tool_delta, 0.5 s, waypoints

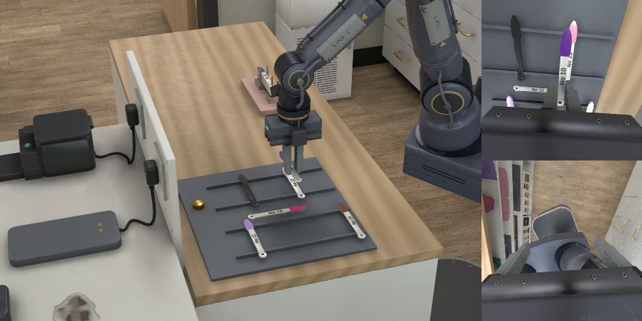R 533 719 1986, 0 100 0, 86 0 51, 110. L 89 918 1451, 0 100 -1, 97 0 26, 11. Base. Camera 1000, -1 53 85, 100 2 0

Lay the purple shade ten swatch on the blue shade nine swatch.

R500500500 L700536476500501499497 B500500500
